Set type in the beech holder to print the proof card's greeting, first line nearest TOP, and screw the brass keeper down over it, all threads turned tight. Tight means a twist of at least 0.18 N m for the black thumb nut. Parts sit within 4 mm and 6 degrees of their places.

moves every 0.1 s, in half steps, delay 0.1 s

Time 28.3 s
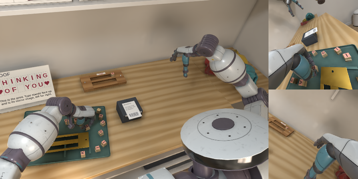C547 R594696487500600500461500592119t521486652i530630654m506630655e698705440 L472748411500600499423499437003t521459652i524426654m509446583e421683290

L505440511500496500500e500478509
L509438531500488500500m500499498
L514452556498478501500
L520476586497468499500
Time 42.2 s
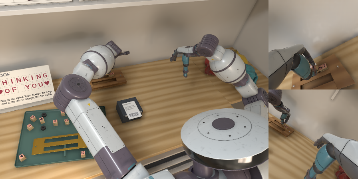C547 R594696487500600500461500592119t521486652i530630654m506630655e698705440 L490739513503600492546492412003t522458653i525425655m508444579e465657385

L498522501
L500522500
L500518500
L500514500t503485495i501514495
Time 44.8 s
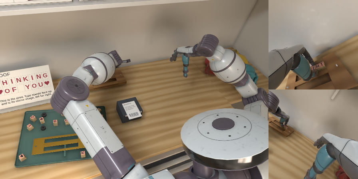C547 R594696487500600500461500592119t521486652i530630654m506630655e698705440 L491747513498600503546503411007t521461653i524423654m509444579e463659384

L500480500i500499500
L499460494t500502500m500500502
L496444482i500499500e489466478
L490448458500498500500i499498500m500501508e476458461
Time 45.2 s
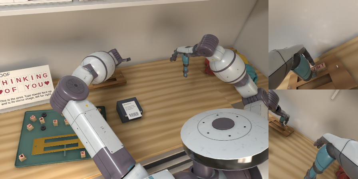C547 R594696487500600500461500592119t521486652i530630654m506630655e698705440 L491743513498600503546503411009t522462653i524422654m509444579e462657383

L483466435500496500500t499502500i499497500m500501505e464464451
L477486409497496499500t499504500i499496500m500501509e442486433
L468496391496494497500m500500507e422510414
L464504377496494497500t500502500m500500506e422510405
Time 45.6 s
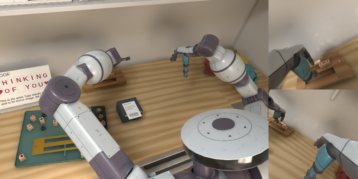C547 R594696487499600500461500592119t521486652i530630654m506630655e698705440 L488734500498600503548504412012t521465653i523419654m509446586e455650373

L465502375497494499500e429506401
L468502373496494500500e430524399
L467502374495494498500
L464506373495494498500m500500501
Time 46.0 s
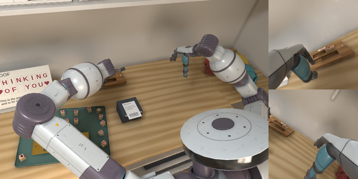C547 R594696487499600500461500592119t521486652i530630654m506630655e698705440 L481734475498600503552503415015t521467653i523417654m509446592e439654352

L467502378496494497500e449528392
L471504387495494498500e454538398
L475510405495496498500
L481524434
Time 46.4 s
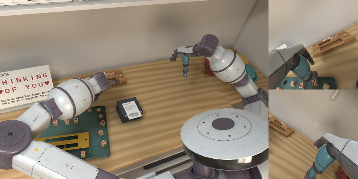C547 R594696487499600500461500592119t521486652i530630654m506630655e698705440 L474735450499600502555502417015t521467653i523417654m509446593e428660329

L487536460497498499500
L495536480
L499526494
L500512500
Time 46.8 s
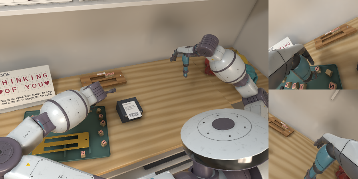C547 R594696487500600500461500592119t521486652i530630654m506630655e698705440 L471741440500600500557500418015t521467653i523417654m509446593e425665320

hold
hold
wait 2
L498506505
L496512511500498500500
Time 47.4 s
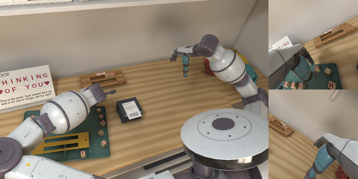C547 R594696487500600500461500592119t521486652i530630654m506630655e698705440 L471742440500600500557500418015t521467653i523417654m509446593e425666321

L496518511
L497520508e504498513
L500518504e502500508
L501514502
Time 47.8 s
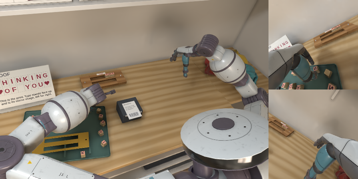C547 R594696487500600500461500592119t521486652i530630654m506630655e698705440 L471745442500600500557500418015t521467653i523417654m509446593e425667323

L499514498
L499512498t500499500
L500508500t500495500i500504500
L500506500t500492500i501507500
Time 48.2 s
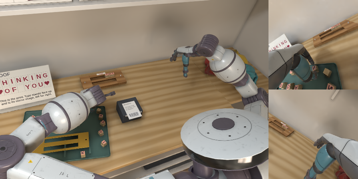C547 R594696487500600500461500592119t521486652i530630654m506630655e698705440 L471748442500600500557500418015t521467653i523417654m509446593e425668323

Lt500491500i501510500
Lt500497499i500503499m500500499
Lt501492498i501508498m500500497
Lt502486496i502513496m500501496
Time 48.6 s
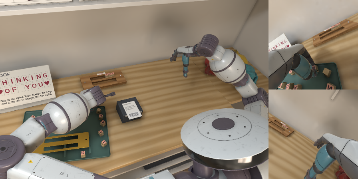C547 R594696487500600500461500592119t521486652i530630654m506630655e698705440 L471749442500600500557500418005t521460653i524423655m509446593e425668323

Li502513496m500500496
Lt501485496i502514496m500500496
Lm500500496
Lm500500496
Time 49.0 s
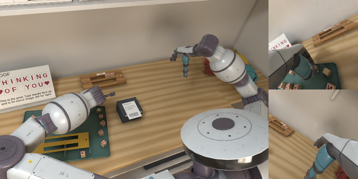C547 R594696487500600500461500592119t521486652i530630654m506630655e698705440 L471749442500600500557500418003t521459653i524425654m509446588e425668323

L500498500m500500496
L501490502
L503478501t502485495m500500496
L503456505
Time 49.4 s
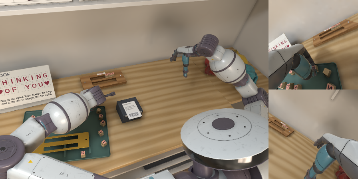C547 R594696487500600500461500592119t521486652i530630654m506630655e698705440 L471748442500600500557500418003t521458653i524425655m509446583e425668323

L504436513498500501500e508466507
L510438538498502501500m500499498
L515458566497504499500
L520482599496506500500e534478590
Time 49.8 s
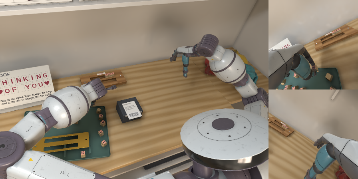C547 R594696487500600500461500592119t521486652i530630654m506630655e698705440 L472737445500600500557500418002t521458653i524424655m509446580e427663325

L525496622496506500500e542484608
L528500633497508499500e550492614
L527500636497508499500e558500617
L527500636497508499500e562506612
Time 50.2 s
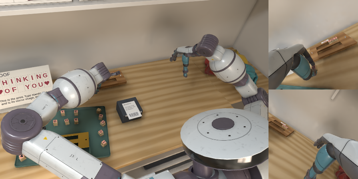C547 R594696487500600500461500592119t521486652i530630654m506630655e698705440 L477735468501600496553496415003t521458653i524424655m509445579e435659347

L527500636499508498500e567512608
L527500632499508498500e569516600
L525504619499508498500e570520592
L519504593e560516571
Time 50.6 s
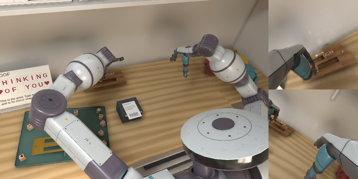C547 R594696487500600500461500592119t521486652i530630654m506630655e698705440 L482735496502600492548492413003t521458653i524424655m509445579e449662370

L511510564503504501500
L503514534503502501500
L500516513
L498514501
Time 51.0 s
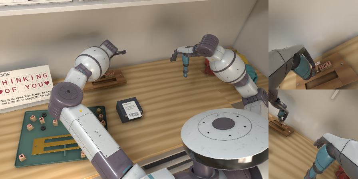C547 R594696487500600500461500592119t521486652i530630654m506630655e698705440 L485737511503600491545491411003t521458653i524424655m509445579e459665382

hold
hold
hold
hold
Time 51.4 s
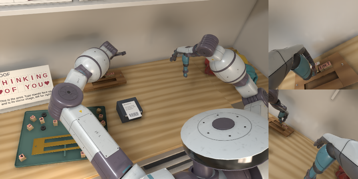C547 R594696487500600500461500592119t521486652i530630654m506630655e698705440 L485739511503600492545492411003t521458653i524424655m509445579e459666382

L498508501
L498516501
L500522500
L501522502
L501518502
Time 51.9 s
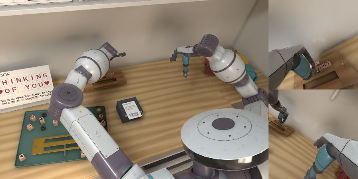C547 R594696487500600500461500592119t521486652i530630654m506630655e698705440 L485741511503600492545492411003t521458653i524424655m509445579e458668382

L500514500
L500506500
L499504503
L498500505
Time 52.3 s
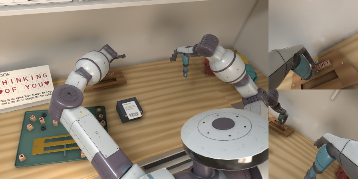C547 R594696487500600500461500592119t521486652i530630654m506630655e698705440 L485744511503600492545492411003t521458653i524424655m509445579e458669383

L498502505t503486496m500499500
L497504504
L498508501503500501500e500496500
L501510497511500504500
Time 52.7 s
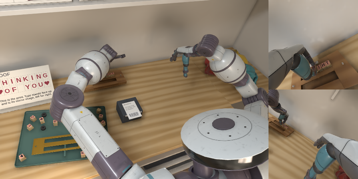C547 R594696487500600500461500592119t521486652i530630654m506630655e698705440 L485745512503600492545492411003t522458653i524424655m509444579e459670383

L503508492517500507500
L507508492516500505500
L507508496511500504500
L506504499505500502500
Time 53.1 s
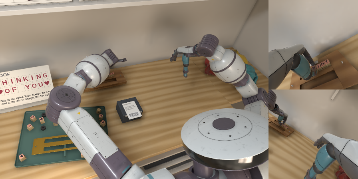C547 R594696487500600500461500592119t521486652i530630654m506630655e698705440 L485746511499600501545501411004t522458653i524425655m509444579e456669380

L504502500503500501500
hold
hold
hold
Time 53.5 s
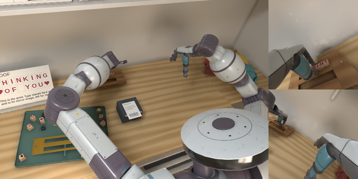C547 R594696487500600500461500592119t521486652i530630654m506630655e698705440 L486747511498600504545504411004t521458653i524425655m509444579e455669380

L501500502t501493498i501507498
L499500503t501500500i500501500
Lt500501500i500499500
hold
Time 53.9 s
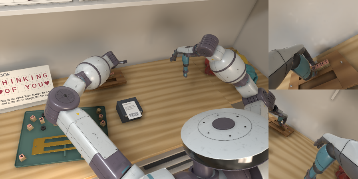C547 R594696487500600500461500592119t521486652i530630654m506630655e698705440 L486746511498600503545504411005t521460653i524424655m509444579e455669380

L501500502t501500500i500499500
L500496500t501501500i500499500
L500488500t500503500i499497500
L499478498
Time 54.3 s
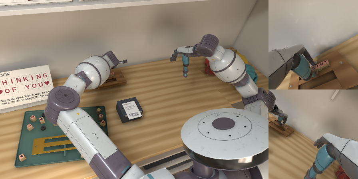C547 R594696487500600500461500592119t521486652i530630654m506630655e698705440 L486746511499600503545504411007t522461653i524422655m509444579e456669380

Re498500501 L498458492500506500500t500503500i500498500m500500502e494474487
L498444479498514501500m500502508
L495448453498532501500m500501505
L491470424498550501500m500501508
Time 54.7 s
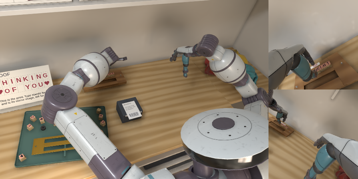C547 R594696487500600500461500592119t521486652i530630654m506630655e698705440 L486737508498600503539504408011t521464653i523420655m509446584e454665377

Re498500501 L485488402498566501500m500500506e421506399
Re496500502 L486498391498574501500m500500507e424514392
Re496500502 L487502388497578499500m500500503e431526396
L488502390495576498500m500500502
